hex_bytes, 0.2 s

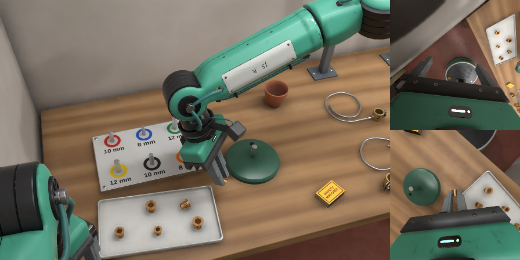R 54 721 528, 34 93 -16, -42 0 -91, 11. L -162 539 208, 0 100 0, 49 0 87, 110. Camera 783, 0 74 67, 100 0 0

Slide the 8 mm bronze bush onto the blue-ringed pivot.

6E579472C80361A7CCFFB800800800800800800000
